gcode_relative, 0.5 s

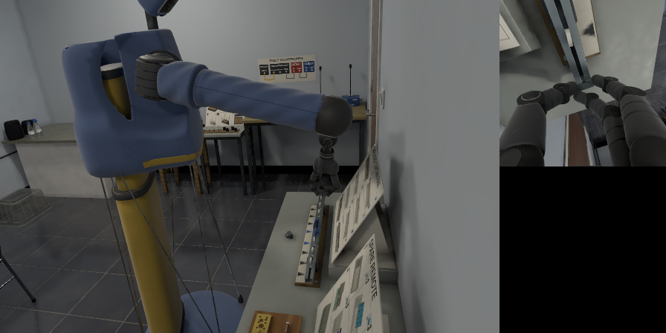R 672 -9 63, -4 17 -98, -76 64 14, 6, tips 0 -20 175, 15 24 180, -15 -6 172. Base. Camera 272 -1456 798, 5 93 -37, 99 -9 -10

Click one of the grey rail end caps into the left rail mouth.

G91 G1 X-0.5 Y0.0 Z0.1 A0.0 B0.0 C0.0 S31.0
M100 (thumb) 0.0 -21.5 3.3
M100 (index) 0.0 20.5 0.5
M100 (middle) 0.0 26.9 4.1
